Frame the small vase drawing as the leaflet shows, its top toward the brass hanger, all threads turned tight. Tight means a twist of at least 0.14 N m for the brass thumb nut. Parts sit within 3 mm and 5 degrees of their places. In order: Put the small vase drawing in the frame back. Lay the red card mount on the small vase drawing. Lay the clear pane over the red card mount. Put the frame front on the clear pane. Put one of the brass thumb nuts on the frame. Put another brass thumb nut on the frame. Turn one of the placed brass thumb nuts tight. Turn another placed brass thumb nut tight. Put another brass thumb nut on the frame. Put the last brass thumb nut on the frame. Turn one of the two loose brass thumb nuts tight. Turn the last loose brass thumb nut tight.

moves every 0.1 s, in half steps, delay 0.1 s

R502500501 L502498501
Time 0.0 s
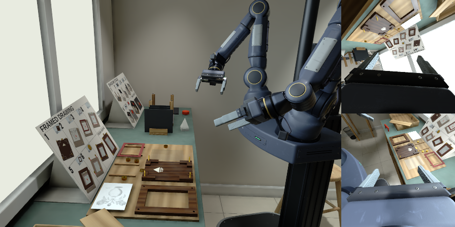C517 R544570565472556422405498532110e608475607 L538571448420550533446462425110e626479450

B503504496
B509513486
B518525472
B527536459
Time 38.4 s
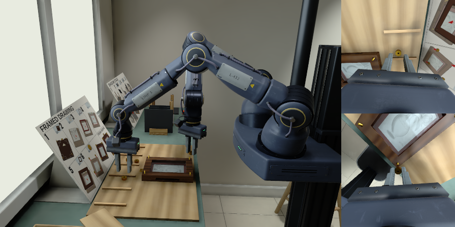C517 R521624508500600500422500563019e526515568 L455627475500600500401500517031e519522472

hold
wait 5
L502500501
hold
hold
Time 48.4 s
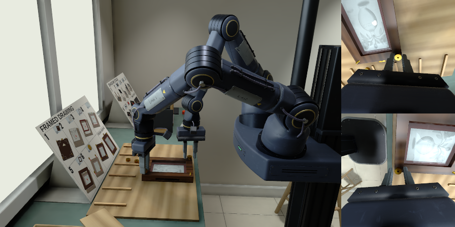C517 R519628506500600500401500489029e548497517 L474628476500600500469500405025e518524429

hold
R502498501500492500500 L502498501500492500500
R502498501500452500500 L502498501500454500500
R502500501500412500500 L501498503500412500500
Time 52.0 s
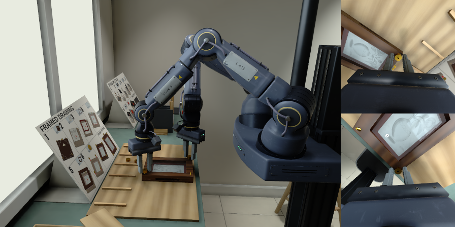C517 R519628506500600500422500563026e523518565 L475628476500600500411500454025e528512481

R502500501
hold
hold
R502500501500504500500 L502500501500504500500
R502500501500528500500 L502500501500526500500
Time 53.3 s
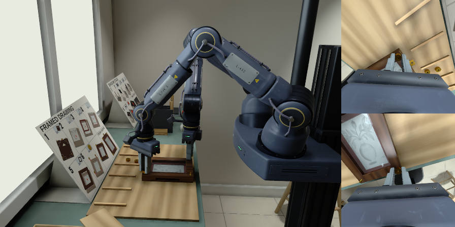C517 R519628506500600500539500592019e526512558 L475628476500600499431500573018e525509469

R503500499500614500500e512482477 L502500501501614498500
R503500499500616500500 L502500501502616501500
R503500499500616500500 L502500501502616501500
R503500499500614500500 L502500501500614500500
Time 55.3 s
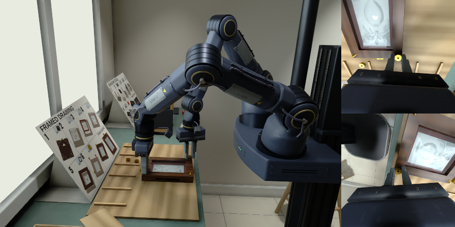C517 R519628506500600500403500477019e546497520 L475628476500600500482500402018e519522431

R502498501500516500500
L502498501500502500500
hold
R502498501500500500510 L502500501500500500510
R502498501500500500507 L502500501500500500508
hold
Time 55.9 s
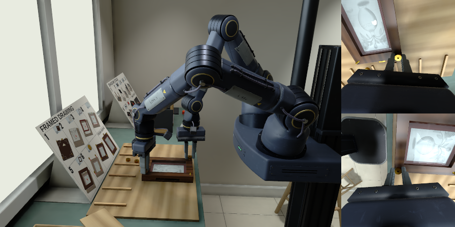C517 R519628506500600500401500489019e547497518 L475628476500600500470500405018e519523430

hold
R502500501500492500500 L502498501500492500500
R502500501500454500500e486500520 L502498501500454500500
R502500501500412500500 L502498501500412500500
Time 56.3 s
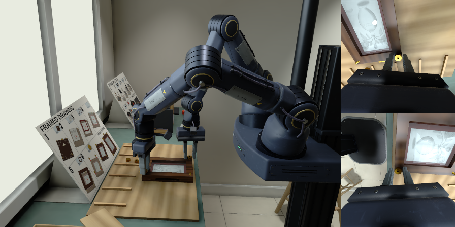C517 R519628506500600500401500487026e547497518 L475628476500600500472500404026e518523430

R501498503499390502500 L502498501500390500500e502486519
R501498503500382500500 L502496501500384500500
R502498501500384500500 L502498501500384500500
R502500501500386500500 L501498503500384500500
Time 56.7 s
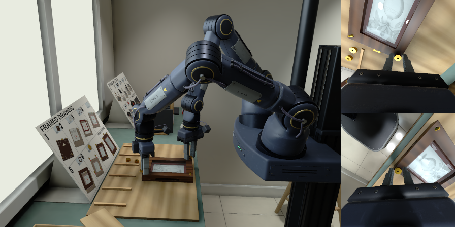C517 R519628506500600500434500425026e543497525 L475628476500600500541500409026e519520433

R504500502500384500500 L504498502500382500500
R502500501500386500500 L502498501500384500500
R502498501500386500500e472512547 L502498501500386500500
R502498501500386500500 L502498501500386500500
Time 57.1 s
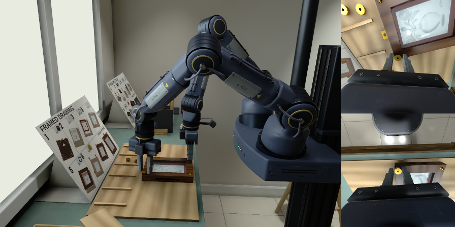C517 R519628506500600500511500401026e539499533 L475628476500600500595500469026e520516440

R502498501500384500500 L502498501500384500500
R502500501500386500500 L503498499500384500500
R502500501500384500500 L500498500500382500500
R502500501500386500500 L502498501501386498500
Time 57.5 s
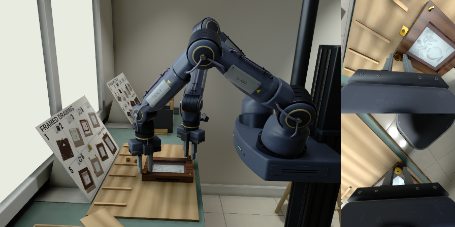C517 R519628506500600500581500441026e534501542 L475628476500600500587500550026e521512448

R502500501500386500500 L502498501500386500500
R502500501500382500500 L502498501500384500500
R502498501500382500500 L504498502500382500500
R503498499500382500500 L503500499500382500500
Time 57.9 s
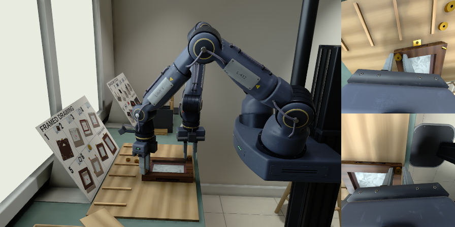C517 R519628506500600500598500519026e530506550 L475628476500600500523500597026e523510456

R503500499500386500500 L503500499500386500500
R502500501500384500500 L503500499500384500500
R502500501500386500500 L502498501500386500500
R502498501500386500500 L502498501500386500500
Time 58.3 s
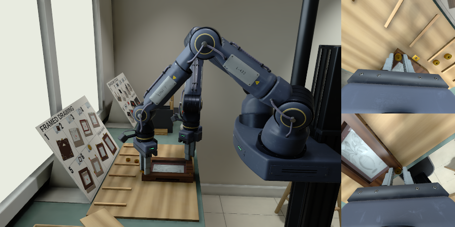C517 R519628506500600500551500586026e526511557 L475628476500600500442500581026e524509465

R502498501500386500500e487528531 L500498500500386500500
R501500498500386500500 L501498498500388500500
R503500499500388500500 L502498501500388500500
R503500499500390500500 L503500499500390500500
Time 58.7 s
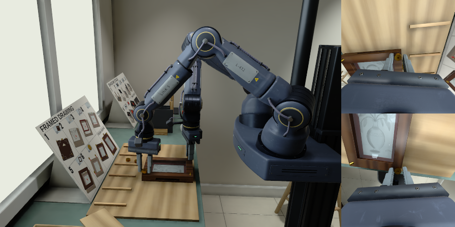C517 R519628506500600501471500596026e524516562 L475628476500600500401500513026e526510474

R502500501500420500500 L503498499500420500500
R500500500498454499500 L503498499500456500500
R500498500 L502498501500484500500
R503498499500496500500
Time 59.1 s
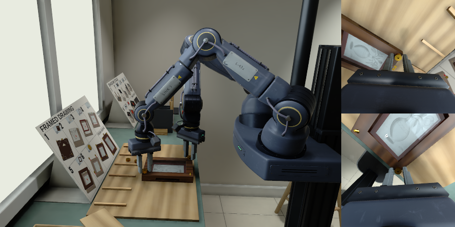C517 R519628506500600500423500564026e523519565 L475628476500600500410500456026e528511480

R503498499
R502498501500500500474 L501498498500500500474
hold
hold
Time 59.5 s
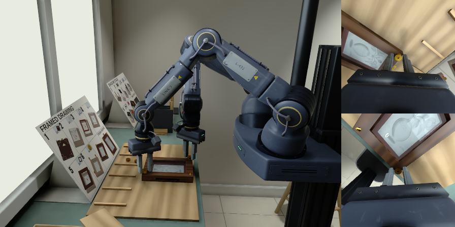C517 R519628506500600500422500562026e523519565 L475628476500600500411500454026e528512481

L503500499
hold
hold
R501500498499504502500 L503500499499504502500
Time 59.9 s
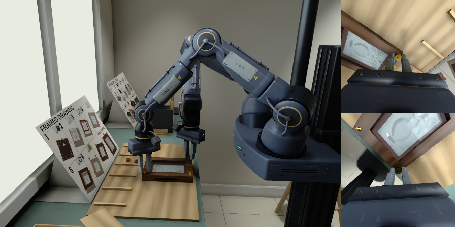C517 R519628506500600500422500563019e523519566 L475628476500600500411500454018e528512481

R501500498499526502500 L503500499499528502500
R501500498500554500500 L503500499500556500500
R501500498502584501500e503490486 L503500499500584500500
R501500498502606501500 L503500499500604500500
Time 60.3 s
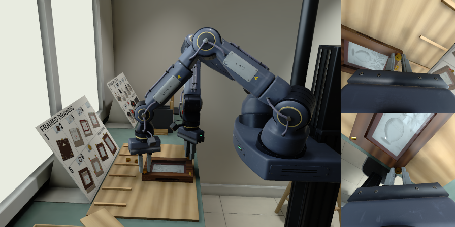C517 R519628506500600500441500581019e523518565 L475628476500600500402500480018e527511479

R501500498500614500500 L503500499501612498500
R500500500500616500500 L503500499501616498500
R502500501500616500500 L503500499501616498500
R502500501500614500500 L503500499500614500500
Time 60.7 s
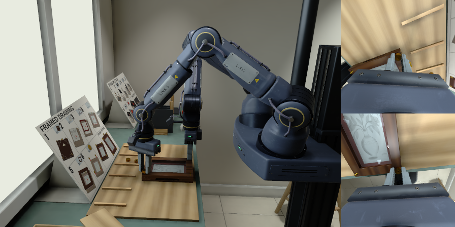C517 R519628506500600500518500598019e525514560 L475628476500600500418500557018e525510470

R502500501500616500500 L503500499500616500500
R502500501502616501500 L502500501500614500500
R502500501502616501500e511482472 L502500501500614500500
R502500501500616500500 L502500501500616500500
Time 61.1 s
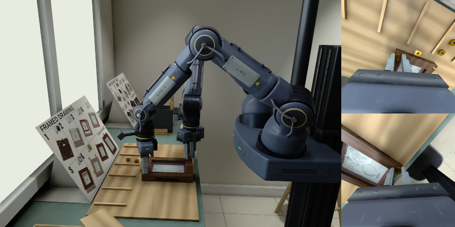C517 R519628506500600500585500553019e528508554 L475628476500600500486500599018e524509461

R502500501500616500500 L502500501500616500500
R502500501500618500500 L502500501500616500500
R502500501500616500500 L502500501500614500500
R502500501500618500500 L502500501500618500500
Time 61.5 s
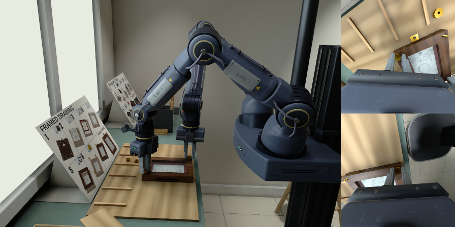C517 R519628506500600500596500472019e531504548 L475628476500600500564500577018e522511452

R502500501500616500500 L502500501500618500500
R502500501500614500500 L502500501500616500500
R504500502500614500500 L502500501500614500500
R504500500500614500500 L504500502500614500500
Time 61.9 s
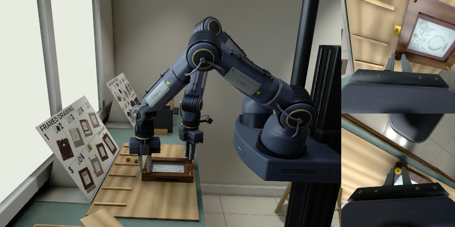C517 R519628506500600500543500410019e536500539 L475628476500600500600500502018e521514444

R504500500500614500500 L504500502500614500500
R503500499500614500500 L504500502500614500500
R502500501500614500500 L502500501501614498500
R502500501500614500500 L502500501501616498500
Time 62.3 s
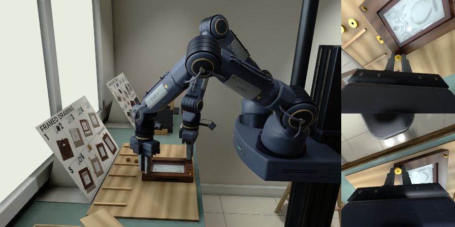C517 R519628506500600500462500408019e540498530 L475628476500600500569500428018e520518437

R502500501500614500500e516498468 L502500501500614500500
R502500501500610500500 L502500501502612501500
R502500501500594500500 L502500501500596500500
R503500499500574500500 L502500501500574500500
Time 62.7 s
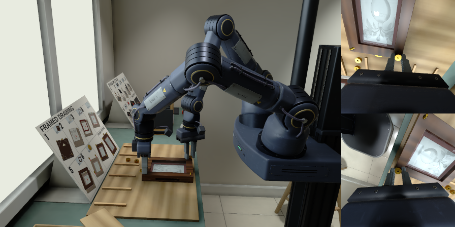C517 R519628506500600500407500463019e544497522 L475628476500600500496500400018e519522431

R500500500500544500500 L502500501500542500500
L502500501500516500500
hold
hold
